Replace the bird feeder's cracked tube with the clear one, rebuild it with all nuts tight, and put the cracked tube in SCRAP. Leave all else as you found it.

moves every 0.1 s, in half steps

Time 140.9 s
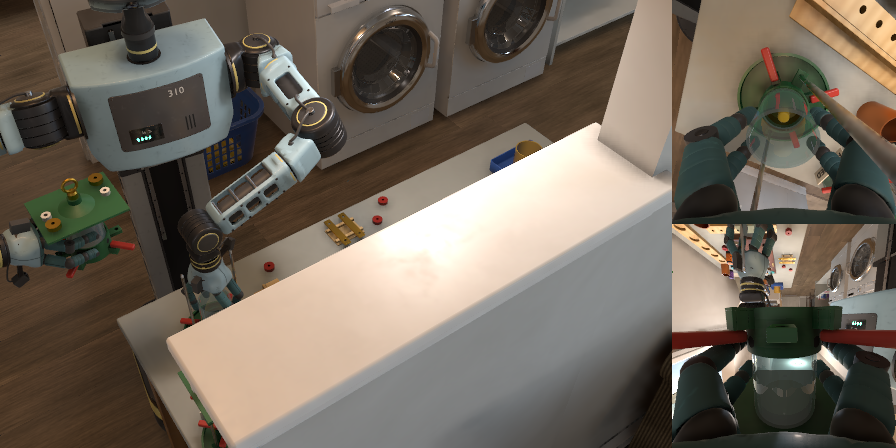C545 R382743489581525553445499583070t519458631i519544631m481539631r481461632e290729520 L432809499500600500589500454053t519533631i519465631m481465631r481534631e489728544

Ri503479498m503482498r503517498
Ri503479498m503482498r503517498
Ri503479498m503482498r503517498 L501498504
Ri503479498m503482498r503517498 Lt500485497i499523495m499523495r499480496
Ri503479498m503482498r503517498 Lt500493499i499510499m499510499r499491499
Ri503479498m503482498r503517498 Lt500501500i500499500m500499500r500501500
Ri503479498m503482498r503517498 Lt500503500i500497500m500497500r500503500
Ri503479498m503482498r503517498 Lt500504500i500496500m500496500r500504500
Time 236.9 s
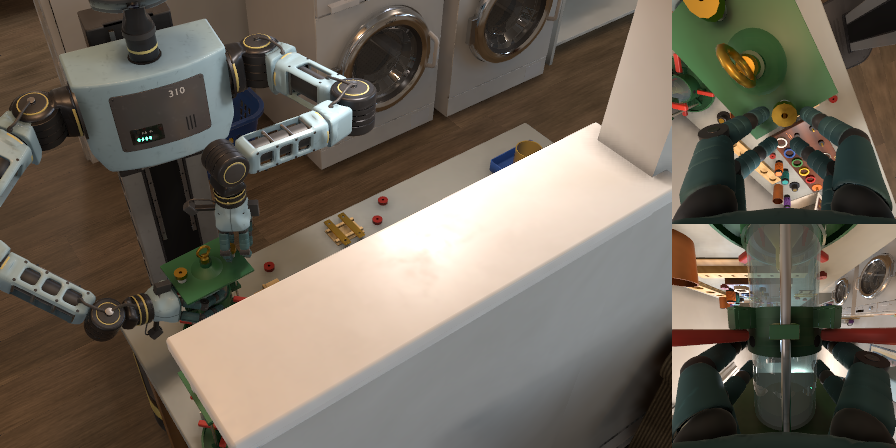C545 R431796498579527555443500582067t519459630i519543631m481539631r481463631e326741491 L448774507500600500488500599033t519525631i519476631m481484629r481516629e506726557

Ri505449483m505453482r505545483 L493498525500354500500i500499500m500492502r500508502
Ri505449483m505453482r505545483 L488498522500352500500m500494501r500506501
Ri505449483m505453482r505545483 L484500519500352500500t500499500r500504501
Ri505449483m505453482r505545483 L481500517500352500500
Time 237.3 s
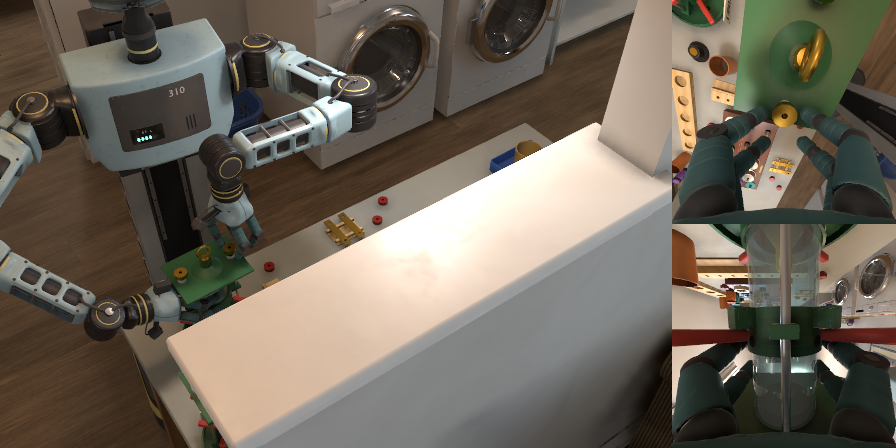C545 R431796498579527555443500582067t519459630i519543631m481539631r481463631e326741491 L446773510500600500416500555032t518524631i519476632m481477631r481523631e506724557

Ri505449483m505453482r505545483 L477500512500352500500
Ri505449483m505453482r505545483 L478498508500366500500t500495500i500506499m500504500r500495500
Ri505449483m505453482r505545483 L485498503500410500500r500495500
Ri505449483m505453482r505545483 L493498503t500495500i500506500r500495500
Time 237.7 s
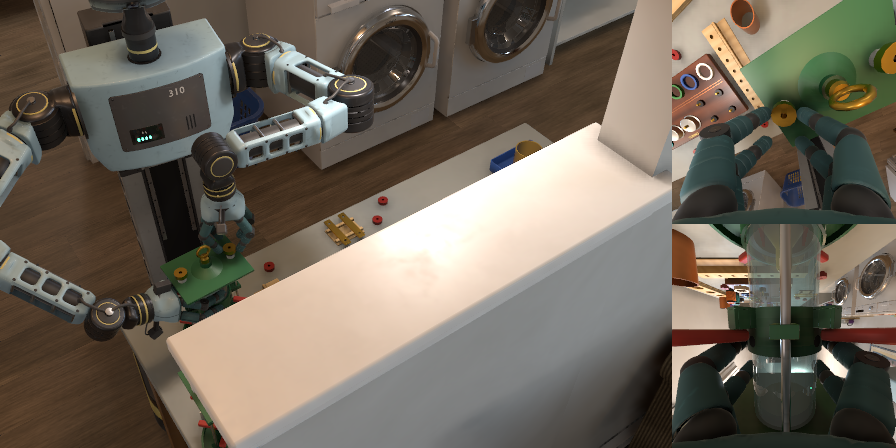C545 R431796498579527555443500582067t519459630i519543631m481539631r481463631e326741491 L443773511500600500401500489024t518520631i519480631m481479630r481520631e505723556

Rt499532493i505449483m505453482r505545483 Lt500496500m500504501r500496500
Ri505449483m505453482r505545483 L504498503500514500500t500497499i500506498m500504499r500495498e502494502
Ri505449483m505453482r505545483 L512498502500558500500t500491496i500515494m500513495r500486494
Ri505449483m505453482r505545483 L518500501500604502500t500485494i500523490m500520491r500479491
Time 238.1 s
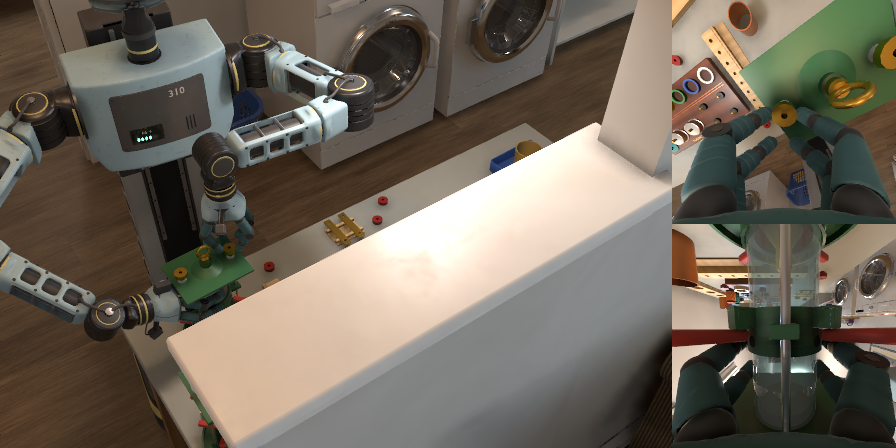C545 R431796498579527555443500582067t519459630i519543631m481539631r481463631e326741491 L443773511500600500400500504021t518519631i519482631m481487628r481511628e505722556

Ri505449483m505453482r505545483 L521500498500634502500t500485494i500523490m500518492r500482492
Ri505449483m505453482r505545483 L522498494498644502500t500484494i500524490m500513495r500488495
Ri505449483m505453482r505545483 L520498490498646500500t500484494i500524489
Ri505449483m505453482r505545483 L517498485498648500500
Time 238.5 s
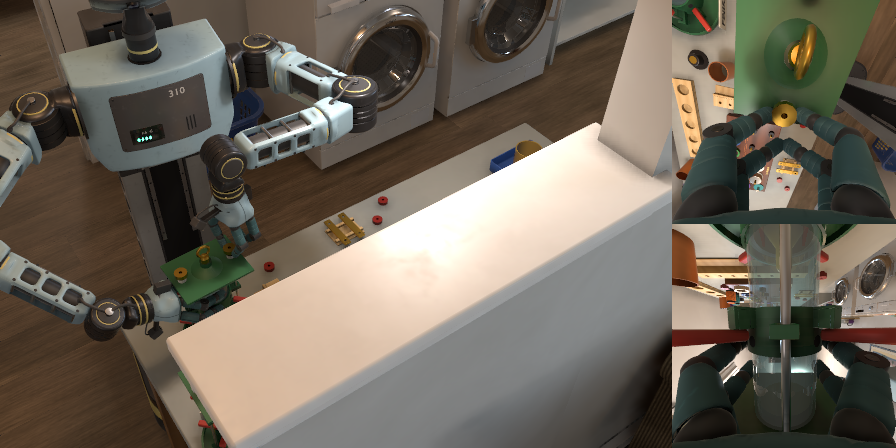C545 R431796498579527555443500582067t519459630i519543631m481539631r481463631e326741491 L447774510499600500436500577019t518518630i519483631m481494627r481505626e507724558

Ri505449483m505453482r505545483 L512498482500648500500t500485494i500522490m500509495
Ri505449483m505453482r505545483 L506498479500648500500t500486495i500521491m500507496r500492496
Ri505449483m505453482r505545483 L502498480498648500500t500487496i500520492m500506497r500494497e488500488
Ri505449483m505453482r505545483 L498498481498632500500t500491497i500513495m500504498r500496498e488498488
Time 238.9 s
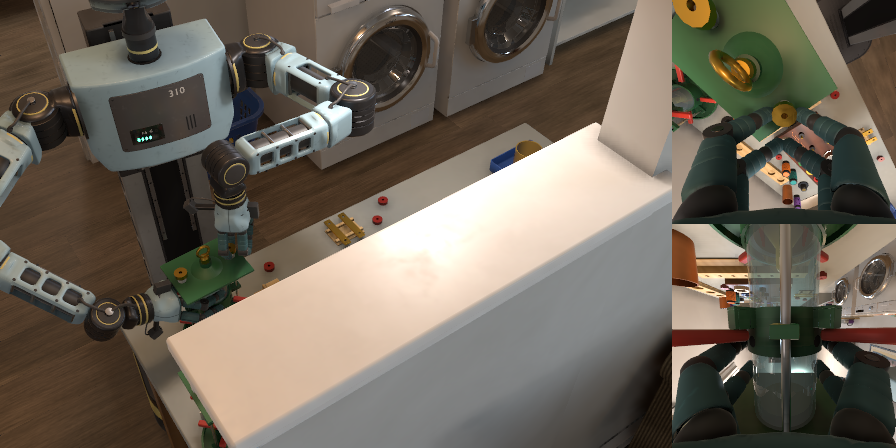C545 R431796498579527555443500582067t519459630i519543631m481539631r481463631e326741491 L448774506500600500518500598019t519518630i519482631m481493627r481505627e505726556

Ri506449483m505453482r506545483 L498498489498590500500t500498499i500503499m500501499r500499499
Ri506449483m505453482r506545483 L500498498500530500500t500501500i500499500m500499500r500501500
Ri506449483m505453482r506545483 L502498511500456500500t500503500i500497500m500497500r500503500
Ri506449483m505453482r506545483 L502500519500398500500t500505500i500495500m500492501r500508501
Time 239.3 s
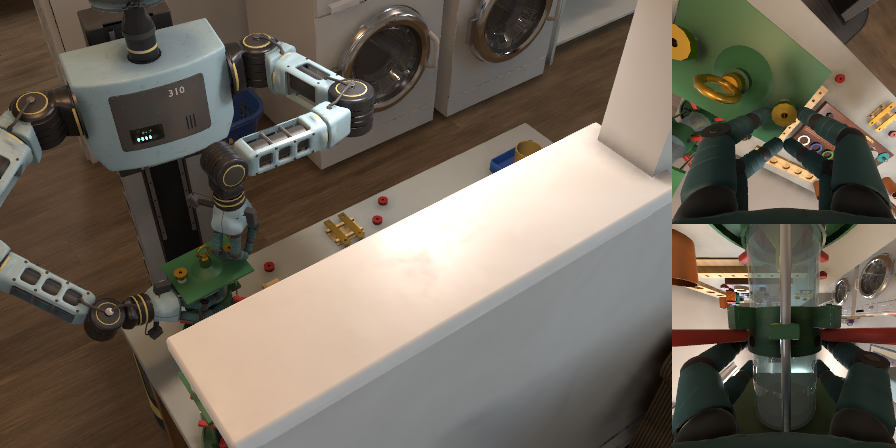C545 R431796498579527555443500582067t519459630i519543631m481539631r481463631e326741491 L448773505500600500528500596025t519521631i519480631m481491627r481508627e505725556

Ri506449483m505453482r506545483 L501500525500366500500t500506500i500495500m500489503r500513503
Ri506449483m506453482r506545483 L499500526500356500500t500502500i500497500m500488503r500513503
Ri506449483m506453482r506545483 L493498525500354500500r500510503
Ri506449483m506453482r506545483 L487498524500352500500m500494501r500506502e503488505
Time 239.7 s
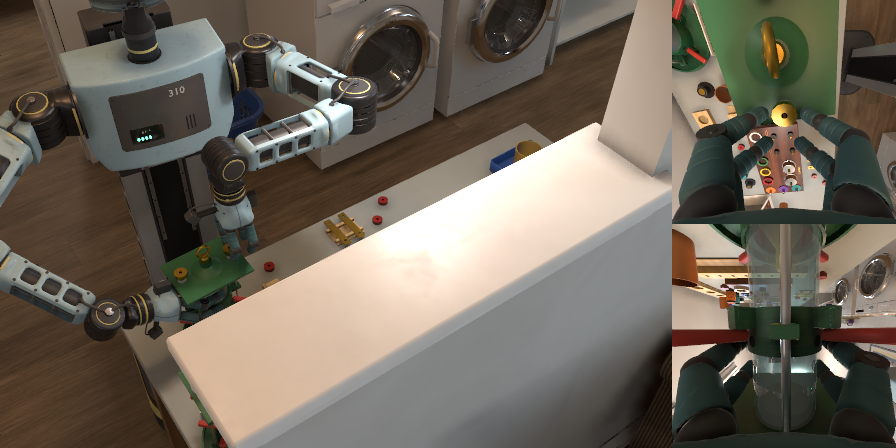C545 R431796498579527555443500582067t519459630i519543631m481539631r481463631e326741491 L447774509500600500448500585032t519524631i519476631m481479630r481521630e506725557

Ri506449483m506453482r506545483 L484498519500352500500m500496501r500504501
Ri506449483m506453482r506545483 L481498515500352500500
Ri506449483m506453482r506545483 L477500512500352500500
Ri506449483m506453482r506545483 L478500508500366500500t500496500i500505500m500504500r500496500
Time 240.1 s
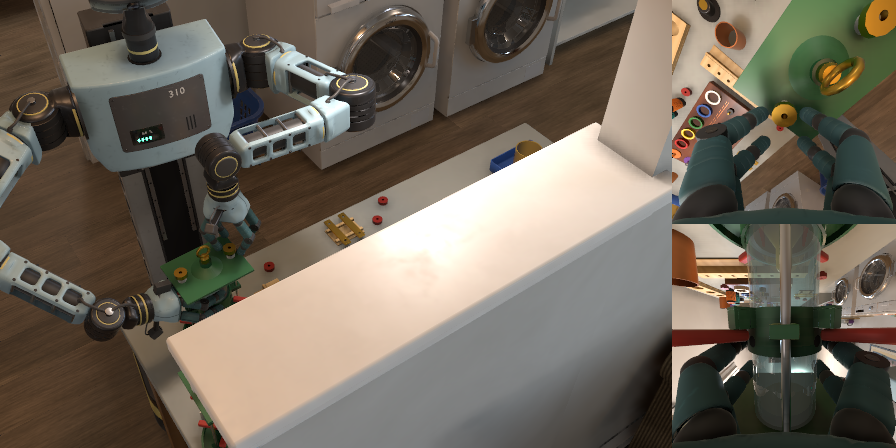C545 R431796498579527555443500582067t519459630i519543631m481539631r481463631e326741491 L444774511500600500401500515031t519524631i519476631m481477631r481523631e506723557

Ri506449483m506453482r506545483 L485500505500410500500
Ri506449483m506453482r506545483 L493498503t500496500m500504500
Ri506449483m506453482r506545483 Lt500496500i500504500m500504500r500496500
Ri506449483m506453482r506545483 L504498503500514500500t500498500i500505499m500504499r500496499
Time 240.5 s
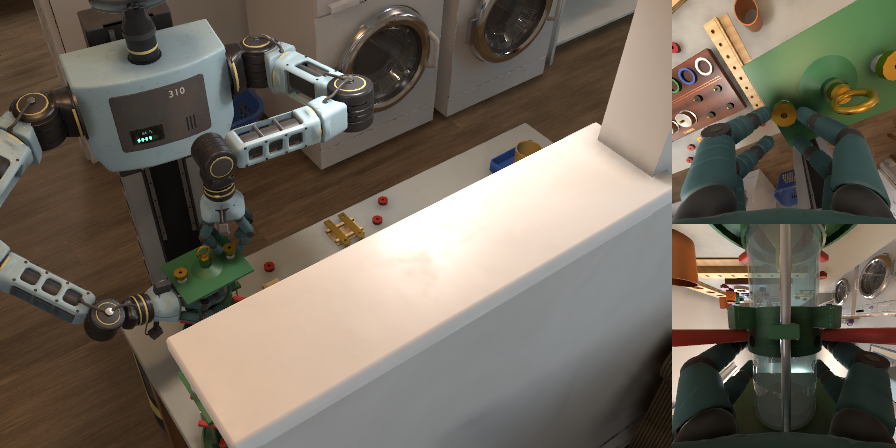C545 R431796498579527555443500582067t519459630i519543631m481539631r481463631e326741491 L443774511500600500401500486023t519519631i519480631m481482631r481518631e505723556

Ri506449483m506453482r506545483 L512500502500560500500t500493497i500514495m500512496r500488496
Ri506449483m506453482r506545483 L518500501500604502500t500487494i500522490m500519491r500481491
Ri506449483m506453482r506545483 L521500498500634502500t500486494i500522489m500518491r500482491
Ri506449483m506453482r506545483 L522498494498644500500t500485495i500523490m500514494r500486494
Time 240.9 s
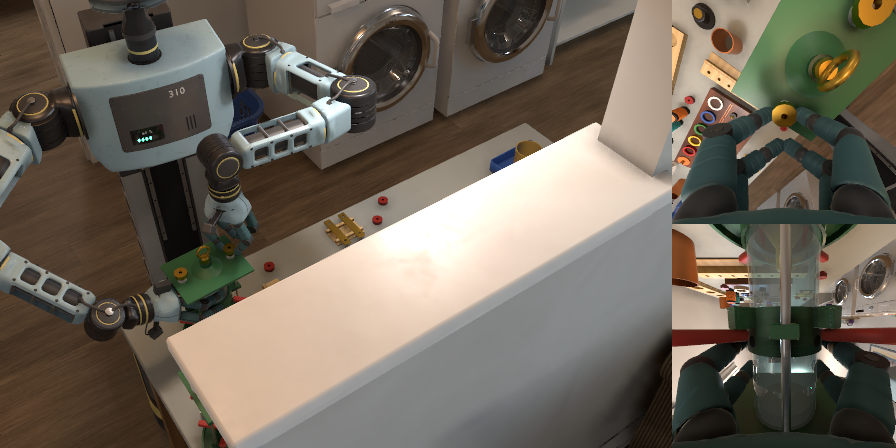C545 R431796498579527555443500582067t519459630i519543631m481539631r481463631e326741491 L445774511499600500410499544018t519518630i519483630m481494625r481506625e506724557

Ri506449483m506453482r506545483 L518498489498646500500m500510496r500490496e505502505
Ri506449483m506453482r506545483 L515498485498646500500
Ri506449483m506453482r506545483 L512498482500648500500
Ri506449483m506453482r506545483 L508498479500648500500
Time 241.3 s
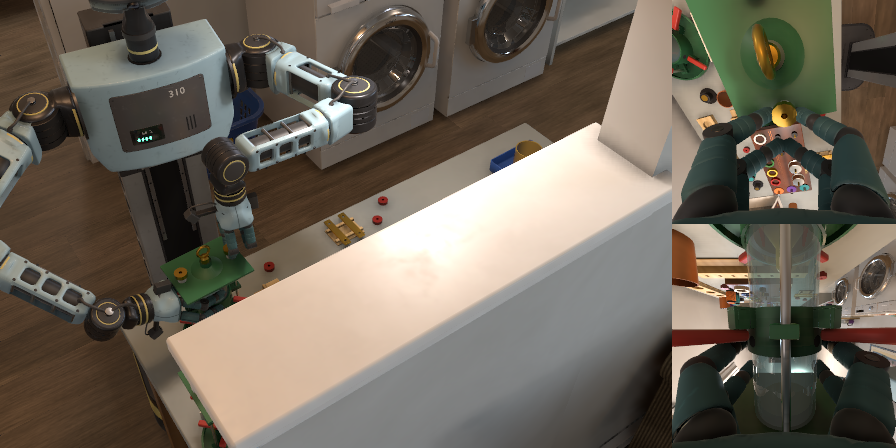C545 R431796498579527555443500582067t519459630i519543631m481539631r481463631e326741491 L448774508500600500475500597018t519517630i519483630m481494626r481506626e506725557

Ri506449483m506453482r506545483 L502498480500648500500t500487495i500522491m500508496r500492496
Ri506449483m506453482r506545483 L498498481498634500500i500521491
Ri506450483m506453482r506545483 L496498489498590500500t500488496i500520492m500507497r500493497
Ri506449483m506453482r506545483 Lm500506497r500494497
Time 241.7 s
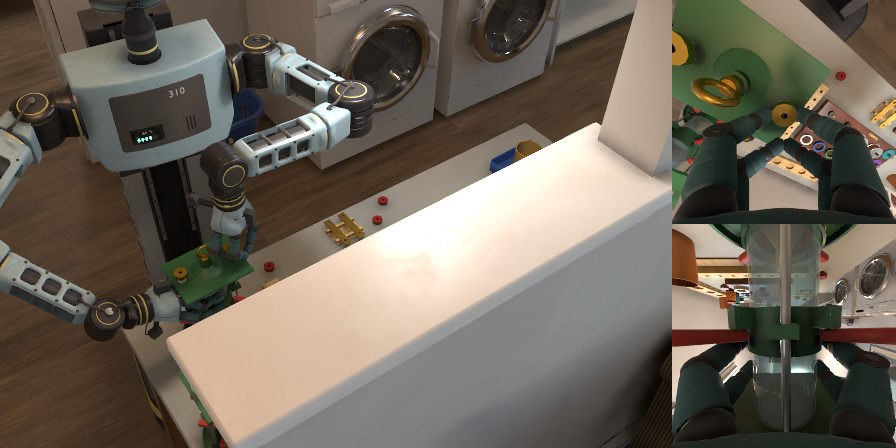C545 R431796498579527555443500582067t519459630i519543631m481539631r481463631e326741491 L448774504500600500543500591018t519518630i519483631m481494627r481506627e505726555

Ri506449483m506453482r506545483 L500498502500514500500i500519492
Ri506449483m506453482r506545483 Lt500489496i500518493m500505498r500495498
Ri506449483m506453482r506545483 Li500517493
Ri506449483m506453482r506545483 Lt500491497i500515494m500504498r500496498
Ri506449483m506453482r506545483 Lt500496499i500507498m500502499r500498499
Ri506450483m506453482r506545483 L502498502500498500500t500501500i500499500m500499500r500501500
Ri506450483m506453482r506545483 L502498509500464500500t500503500i500498500m500498500r500502500
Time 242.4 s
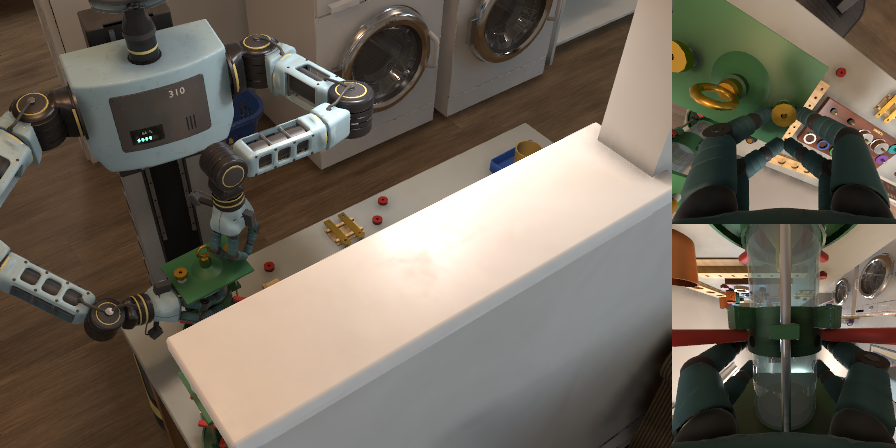C545 R431796498579527555443500582067t519459630i519543631m481539631r481463631e326741491 L448774504500600500545500589021t519518630i519481631m481493627r481507627e504726555

Ri506450483m506453482r506545483 L505498515500418500500t500504500i500496500m500496500r500504500
Ri506449483m506453482r506545483 L504498523500378500500t500506500i500495500m500490502r500510502
Ri506449483m506453482r506545483 L501498527500360500500i500495500m500488503r500512503e508490510
Ri506449483m506453482r506545483 L495500526500354500500t499501500i500498500m500488503r500512503e508488510
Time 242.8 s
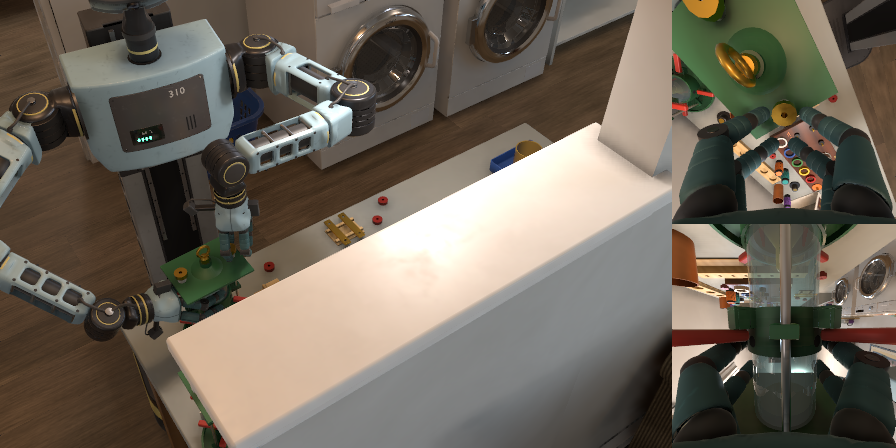C545 R431796498579527555443500582067t519459630i519543631m481539631r481463631e326741491 L448774507500600500488500599031t519524631i519477631m481485629r481515629e506725557

Ri506450483m506453482r506545483 L489500524500352500500
Ri506450483m506453482r506545483 L486498522500352500500m500495501r500505501
Ri506450483m506453482r506545483 L482498517500352500500t500500501m500497501r500503501
Ri506450483m506453482r506545483 L479498514500352500500
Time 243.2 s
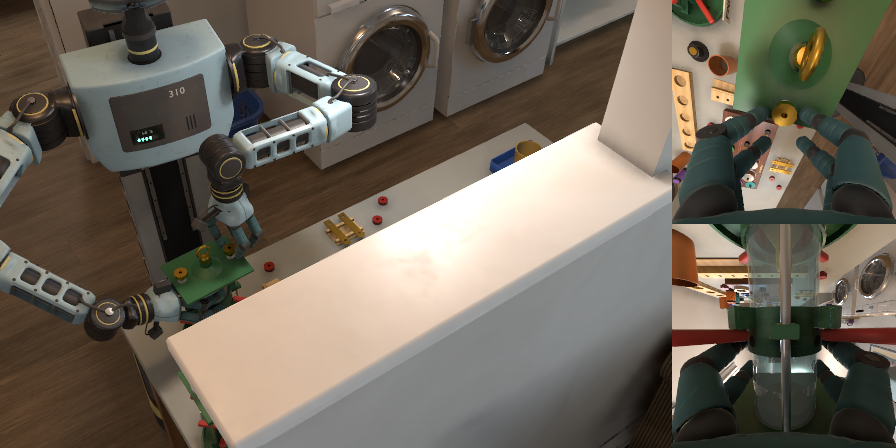C545 R431796498579527555443500582067t519459630i519543631m481539631r481463631e326741491 L446774510500600500417500555031t518524631i519476631m481477630r481522630e506724557

Ri506449483m506453482r506545483 L478500508500354500500t500499500i500502500m500501500r500499500
Ri506449483m506453482r506545483 L483498505500388500500t500495500i500505500m500504500r500496500
Ri506450483m506453482r506545483 L489498502500434500500
Ri506450483m506453482r506545483 Lt500495500i500505500m500504500r500496500
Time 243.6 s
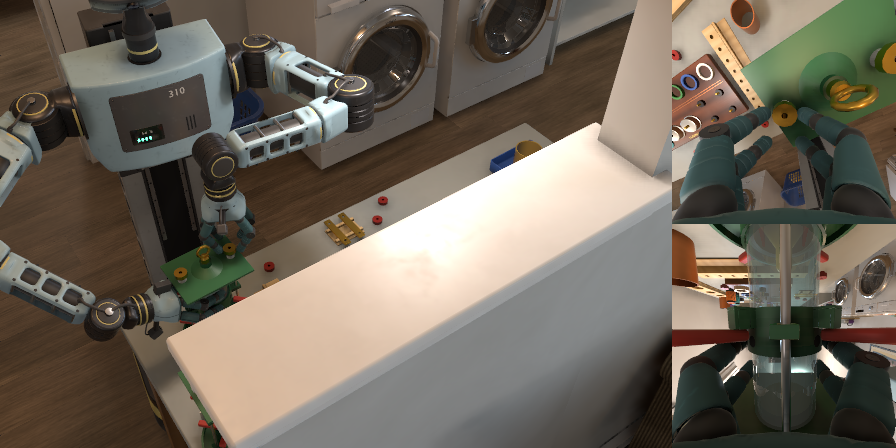C545 R431796498579527555443500582067t519459630i519543631m481539631r481463631e326741491 L443773511500600500401500489025t518520631i519479631m481479631r481520631e505723556

Ri506450483m506453482r506545483 L499500504500496500500t500498500i500502500m500501500r500499500
Ri506450483m506453482r506545483 L507500503500536500500t500494498i500509497m500508498r500492498
Ri506450483m506453482r506545483 L516500503498584500500t500489495i500517493m500516494r500484494
Ri506450483m506453482r506545483 L520500500498622502500t500484493i500524489m500522490r500478490
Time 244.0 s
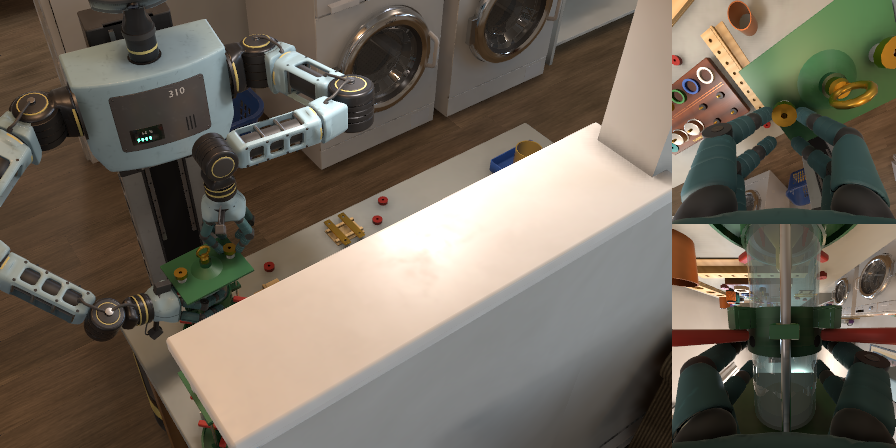C545 R431796498579527555443500582067t519459630i519543631m481539631r481463631e326741491 L443774511500600500400500505020t518518631i519482630m481487629r481513629e505723556

Ri506450483m506453482r506545483 L523498496500640502500i500522490m500517492r500483492e510506510
Ri506450483m506453482r506545483 L520498492500644500500t500484494i500523490e505502505
Ri506450483m506453482r506545483 L519498487500646500500m500510496r500490496
Ri506450483m506453482r506545483 L514498482498648500500
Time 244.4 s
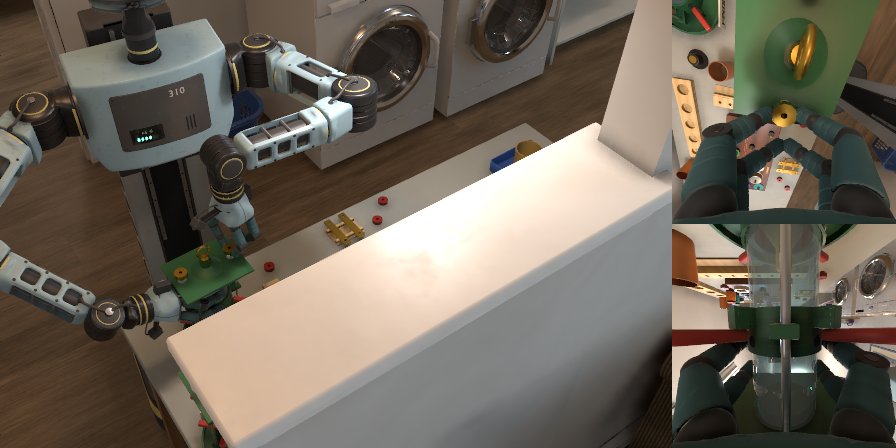C545 R431796498579527555443500582067t519459630i519543631m481539631r481463631e326741491 L447774510500600500436500577018t518517630i519483630m481494626r481506626e506724558

Ri506450483m506453482r506545483 L510498480500648500500
Ri506450483m506453482r506545483 L504498478498648500500t500486495i500521491m500508496r500492496
Ri506450483m506453482r506545483 L500498480498646500500t500488496i500518493m500506497r500494497
Ri506450483m506453482r506545483 L497498485498612500500t500494499i500508498m500503499r500497499
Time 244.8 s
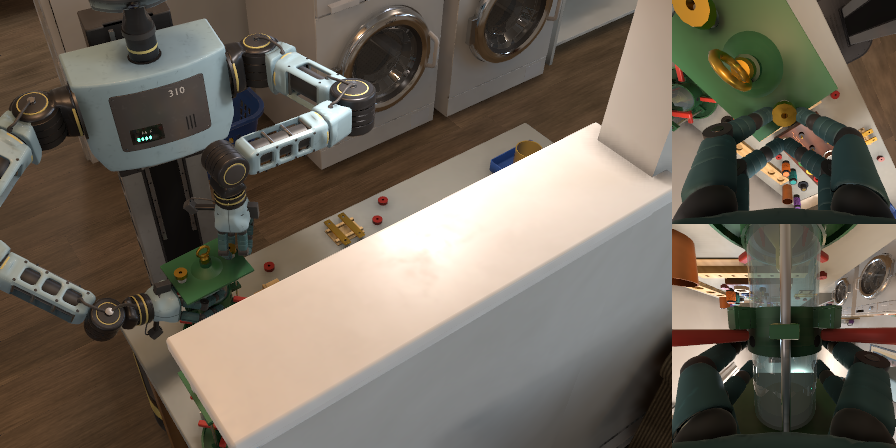C545 R431796498579527555443500582067t519459630i519543631m481539631r481463631e326741491 L448774506500600500518500598018t519518630i519483630m481494627r481506627e505726556

Ri506450483m506453482r506545483 L497498493500564500500t500501500i500499500m500499500r500501500
Ri506450483m506453482r506545483 L501498504500490500500t500502500i500498500m500498500r500502500
Ri506450483m506453482r506545483 L503500515500424500500t500504500i500496500m500496500r500504500
Ri506450483m506453482r506545483 L504500523500380500500t500505500i500494500m500489502r500511502e508492510
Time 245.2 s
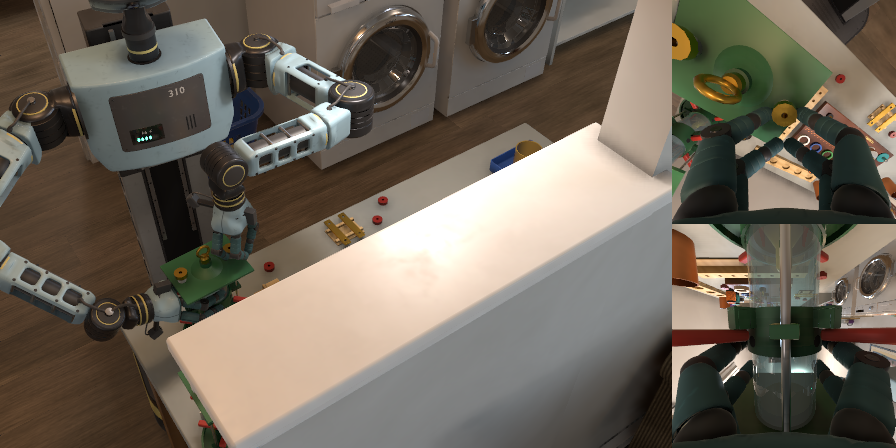C545 R431796498579527555443500582067t519459630i519543631m481539631r481463631e326741491 L448774505500600500528500596024t519520631i519480631m481492627r481508627e505726556

Ri506450483m506453482r506545483 L501500527500360500500t500505500i500496500m500487503r500513503
Ri506450483m506453482r506545483 L495498526500354500500t500502500m500488503r500512503
Ri507450483m506453482r507545483 L489498524500352500500m500492502r500508502
Ri507450483m506453482r507545483 L486498522500352500500
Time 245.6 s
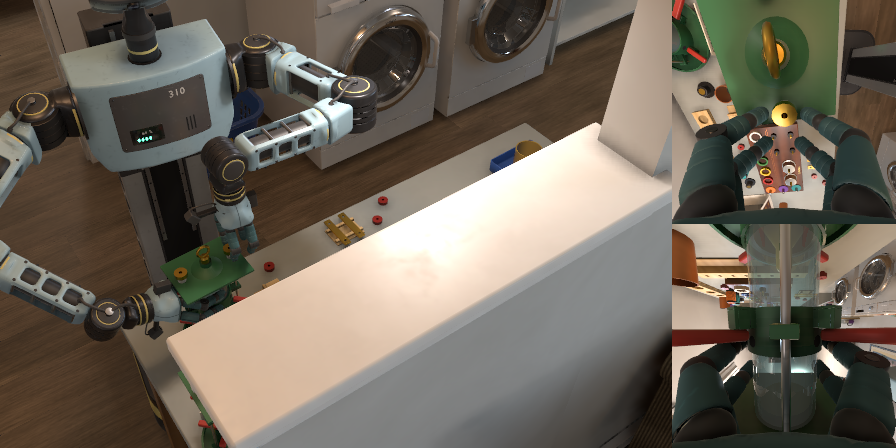C545 R431796498579527555443500582067t519459630i519543631m481539631r481463631e326741491 L447774509500600500447500585032t519524631i519476631m481479630r481521630e506724557

Ri507450483m506453482r507545483 L482500519500352500500m500497501r500503501
Ri507450483m506453482r507545483 L479500514500352500500
Ri507450483m506453482r507545483 L478500508500354500500t500498500i500502500m500501500r500499500e493490493
Ri507450483m507453482r507545483 L483498505500388500500t500496500i500504500m500505500r500495500e491486492
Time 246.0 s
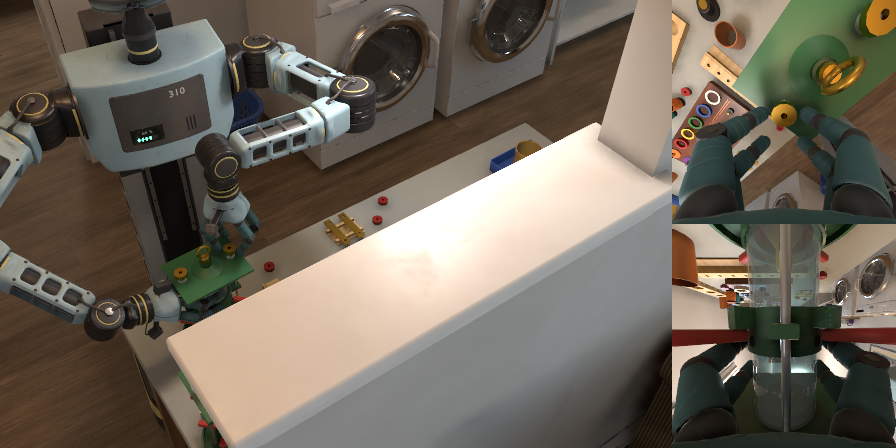C545 R431796498579527555443500582067t519459630i519543631m481539631r481463631e326741491 L444774511500600500401500515031t519524631i519477631m481477631r481523631e505724557

Ri507450483m507453482r507545483 L489498502500434500500t500496500i500504500e495492495
Ri507450483m507453482r507545483 L495498503t500496500i500504500m500504500
Rt499532493i507450483m507453482r507545483 L500498502500496500500t500499500i500501500
Ri507450483m507453482r507545483 L507498503500536500500t500493498i500511497m500510497r500490497
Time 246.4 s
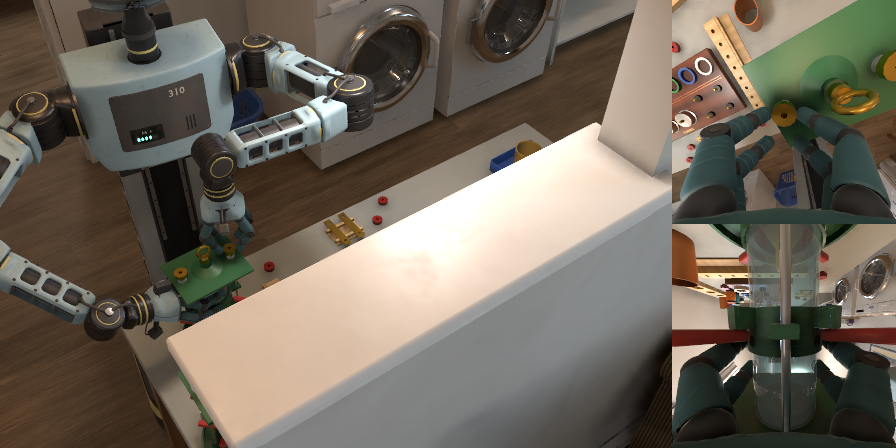C545 R431796498579527555443500582067t519459630i519543631m481539631r481463631e326741491 L443774511500600500401500486024t519520631i519480631m481481631r481519631e505722556

Ri507450483m507453482r507545483 L516500503500584502500t500488495i500519492m500518492r500481492
Ri507450483m507453482r507545483 L520500500500622502500t500485494i500524490m500522490r500478490
Ri507450483m507453482r507545483 L521500496498640502500i500522490m500515492r500485492
Ri507450483m507453482r507545483 L520498490498646500500t500485494i500523490m500511495r500489495
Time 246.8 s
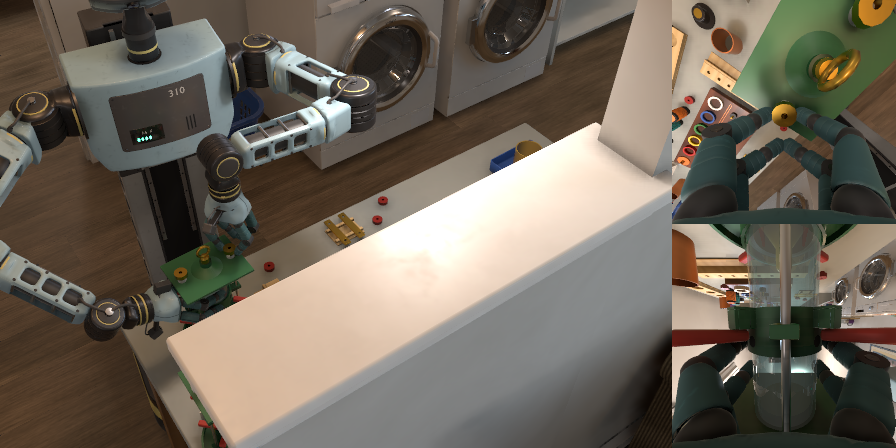C545 R431796498579527555443500582067t519459630i519543631m481539631r481463631e326741491 L445774511499600500410499543019t519518630i519482630m481494626r481506626e506724557

Ri507450483m507453482r507545483 L519498487498648500500
Ri507450483m507453482r507545483 L514498482500648500500
Ri507450483m507453482r507545483 L510498481500648500500e493502493
Ri507450483m507453482r507545483 L504498480500646500500e488500488
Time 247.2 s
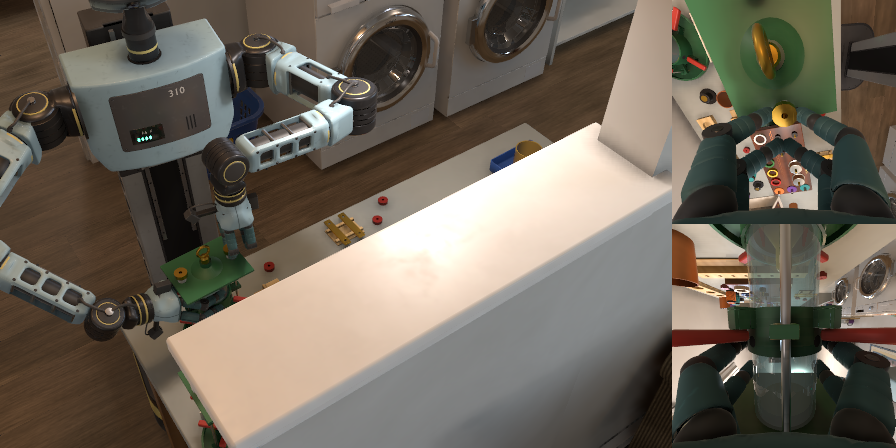C545 R431796498579527555443500582067t519459630i519543631m481539631r481463631e326741491 L448774508500600501475499597019t519518630i519483630m481494626r481505627e506726557

Ri507450483m507453482r507545483 L500498480498646500500t500486495i500521491m500510495r500491495e488500488
Ri507450483m507453482r507545483 L497498485498612500500t500494498i500510497m500504498r500496498
Ri507450483m507453482r507545483 Lt500501500i500499500m500499500r500501500
Ri507450483m507453482r507545483 L501498506500490500500t500503500i500497500m500497500r500502500
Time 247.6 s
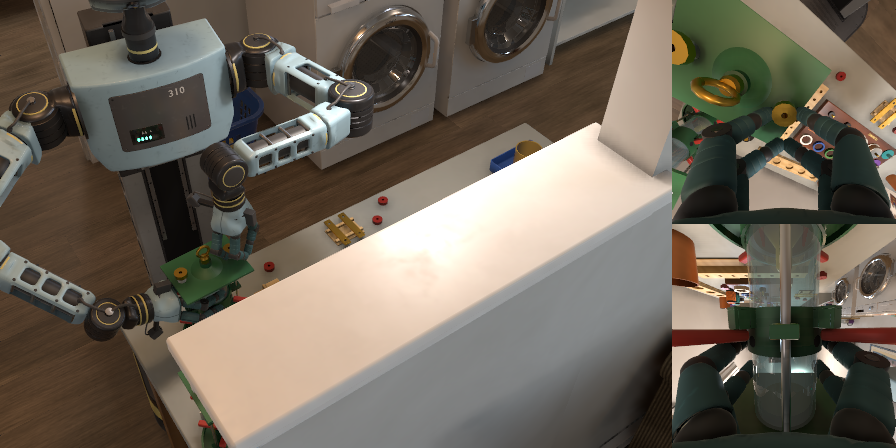C545 R431796498579527555443500582067t519459630i519543631m481539631r481463631e326741491 L448774504500600500542500591021t519519630i519482631m481493627r481506627e504725555

Ri507450483m507453482r507545483 L503500515500426500500t500504500i500496500m500496500r500504500
Ri507450483m507453482r507545483 L504500523500380500500i500497500
Ri507450483m507453482r507545483 L501500527500360500500r500503500
Ri507450483m507453482r507545483 L495498526500354500500m500491502r500510502
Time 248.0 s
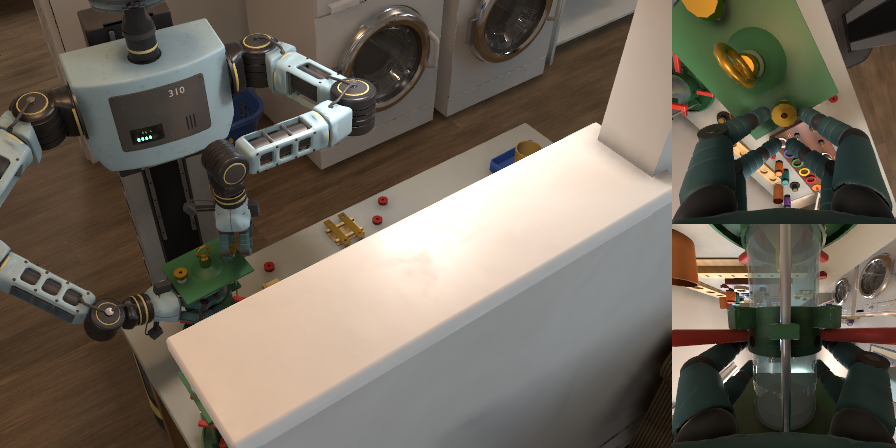C545 R431796498579527555443500582067t519459630i519543631m481539631r481463631e326741491 L448774507500600500488500599028t519523630i519478631m481490627r481510627e506725557

Ri507450483m507453482r507545483 L489498524500352500500i500499500m500489503r500511503e503488505
Ri507450483m507453482r507545483 L486498522500352500500t500501501m500489504r500511504
Ri507450483m507453482r507545483 L482498517500352500500i500499501r500507503
Ri507450483m507453482r507545483 L479500514500352500500m500495502r500505502
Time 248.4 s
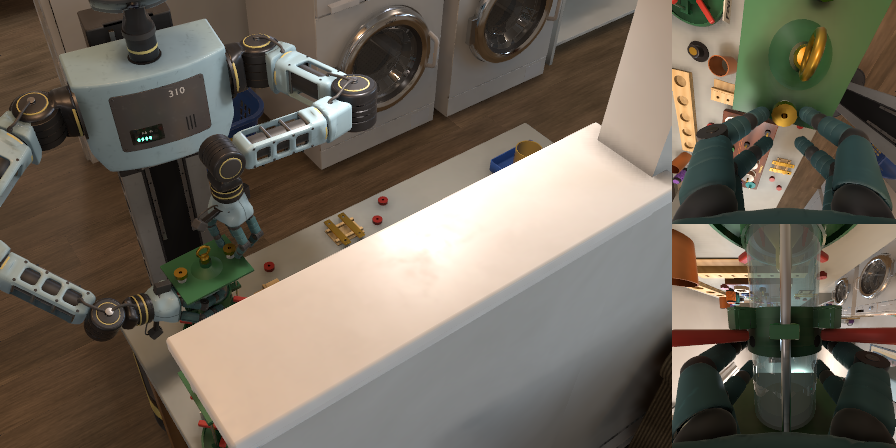C545 R431796498579527555443500582067t519459630i519543631m481539631r481463631e326741491 L446774510500600500416500555030t519524631i519477631m481479630r481521630e506724557

Ri507450483m507453482r507545483 L478500510500354500500t499498500i500502500m500501500r500499500
Ri507450483m507453482r507545483 L483498505500388500500t499495500i500505500m500504500r500495500
Ri507450483m507453482r507545483 L489498502500434500500i500506500r500495500
Ri507450483m507453482r507545483 Lt500495500m500504500r500496500
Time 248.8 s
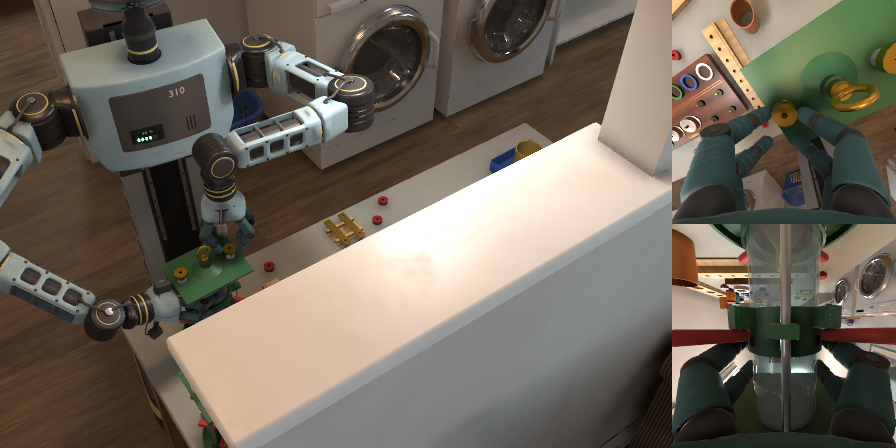C545 R431796498579527555443500582067t519459630i519543631m481539631r481463631e326741491 L443774511500600500401500489023t518520631i519480631m481481631r481519631e505723556

Ri507450483m507453482r507545483 L500500502500496500500t500496499i500506498m500505499r500495499
Ri507450483m507453482r507545483 L507500503500536502500t500491497i500515494m500514495r500486495
Ri507450483m507453482r507545483 L516500503500584502500t500486494i500523489m500521490r500479490
Ri507450483m507453482r507545483 L520500500498622502500i500522490m500518492
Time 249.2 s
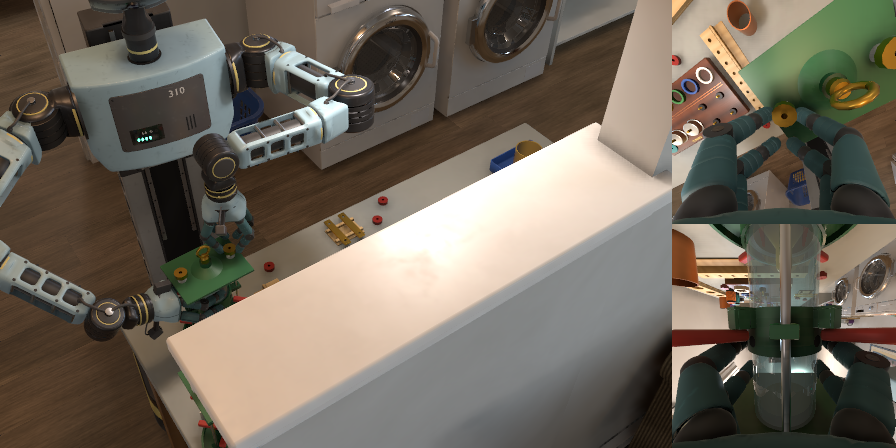C545 R431796498579527555443500582067t519459630i519543631m481539631r481463631e326741491 L444774511499600501400499505019t518518631i519483630m481493627r481507627e505723556

Ri507450483m507453482r507545483 L521498496498640500500t500486495i500521492m500510496r500490496
Ri507450483m507453482r507545483 L520498492498646500500t500487496i500519493m500507498r500493498
Ri507450483m507453482r507545483 L519498487500646500500t500488496i500518493m500506498r500494498e500502500
Ri507450483m507453482r507545483 L514498482500648500500t500490497i500516494m500504499r500496498e498502498
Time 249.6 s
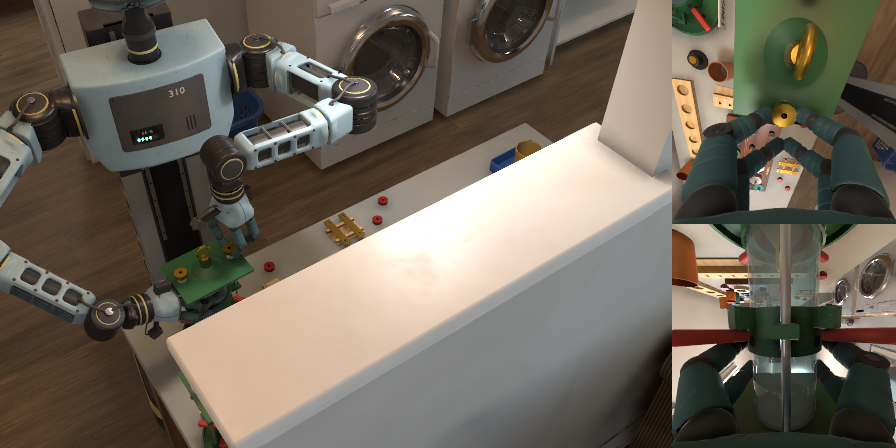C545 R431796498579527555443500582067t519459630i519543631m481539631r481463631e326741491 L447774509499600500436499577018t518517631i519483631m481494627r481506627e506725558

Ri507450483m507453482r507545483 L510498481498648500500t500493498i500512496m500501500r500499500e493502493
Ri507450483m507453482r507545483 L504498478498648500500t500495498i500509497m500497501r500503501e492506490
Ri507450483m507453482r507545483 L500500480498646500500t500496499i500507498m500495502r500505502e488502488
Ri507450483m507453482r507545483 L497500485500612500500t500497499i500505499m500494502r500505502e488502488
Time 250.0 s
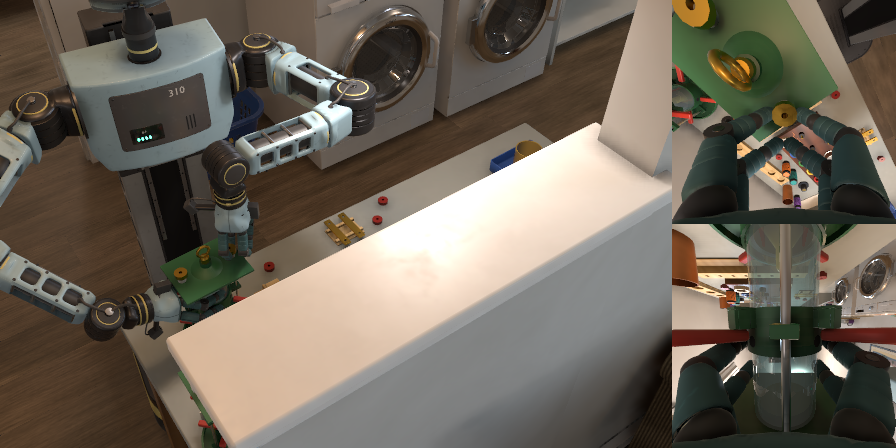C545 R431796498579527555443500582067t519459630i519543631m481539631r481463631e326741491 L448774506500600500518500598020t518518631i519482631m481491628r481508628e505725556

Ri507450483m507453482r507545483 L497500493500566500500
Ri507450483m507453482r507545483
Ri507450483m507453482r507545483 Lt500495499i500507498m500501500r500500499
Ri507450483m507453482r507545483 Lt500494499i500509497m500503499r500498499
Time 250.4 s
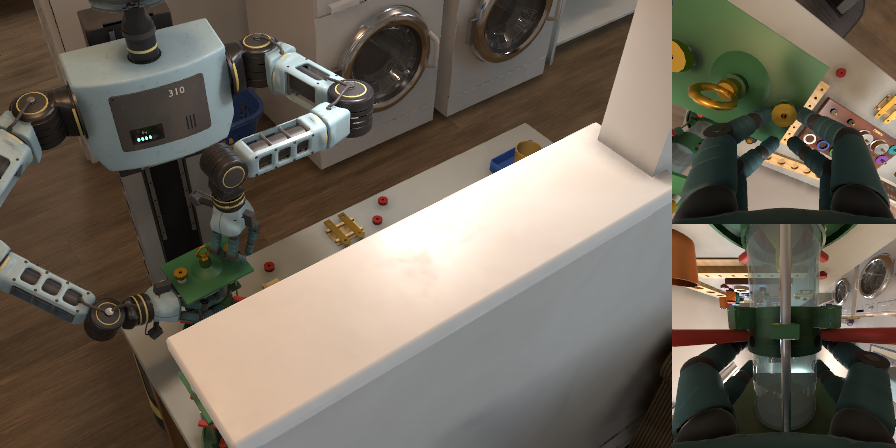C545 R431796498579527555443500582067t519459630i519543631m481539631r481463631e326741491 L447774504500600500545500589020t519518631i519482631m481487630r481511630e504725555

Ri507450483m507453482r507545483 Lr500497499
Ri507450483m507453482r507545483 Li500508497m500501499r500499499
Ri507450483m507453482r507545483 Lt500496498i500507498m500499500r500501500
Ri507450483m507453482r507545483 Lt500497499i500506499m500497501r500503501
Ri507450483m507453482r507545483 Lt500498499i500503499m500498501r500502501
Ri507450483m507453482r507545483 L502498502t500499500i500501500m500501500r500499500
Ri507450483m507453482r507545483 L503498505500486500500t500501500i500499499m500500499r500500499
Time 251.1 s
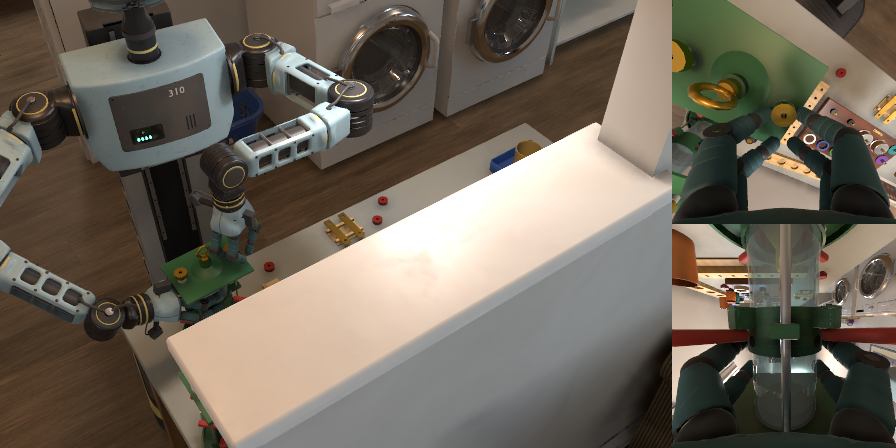C545 R431796498579527555443500582067t519459630i519543631m481539631r481463631e326741491 L448774504500600500545500589021t519519631i519481631m481488629r481511629e504725555

Ri507450483m507453482r507545483 L504498511500442500500t500504500i500497499m500498499r500502499
Ri507450483m507453482r507545483 L504498519500396500500t500506500i500494500m500492500r500508500
Ri507450483m507453482r507545483 L501498525500366500500t500506500i500494500m500490502r500510502
Ri507450483m507453482r507545483 L497498526500356500500t500503500i500497500m500491502r500509502
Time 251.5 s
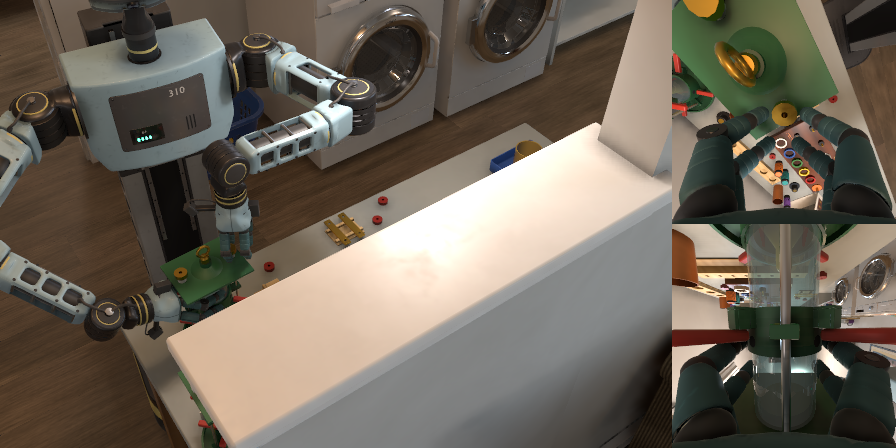C545 R431796498579527555443500582067t519459630i519543631m481539631r481463631e326741491 L448774507500600500488500599033t519525631i519476631m481481630r481518629e506725557

Ri507450483m507453482r507545483 L493500525500354500500r500507502
Ri507450483m507453482r507545483 L488500522500352500500t500499500m500496501
Ri507450483m507453482r507545483 L484500519500352500500e498488500
Ri507450483m507453482r507545483 L481498517500352500500
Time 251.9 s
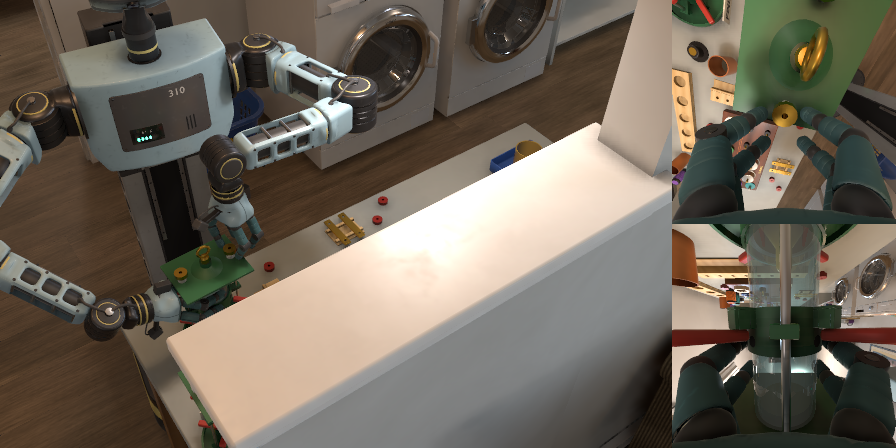C545 R431796498579527555443500582067t519459630i519543631m481539631r481463631e326741491 L446774510500600500416500555032t519524631i519476631m481477631r481523631e506725557

Ri507450483m507453482r507545483 L477498512500352500500r500501500
Ri507450483m507453482r507545483 L478498508500366500500t500495500i500505500m500505500r500495500
Ri507450483m507453482r507545483 L485498503500410500500r500495500
Ri507450483m507453482r507545483 Lt500495500m500505500
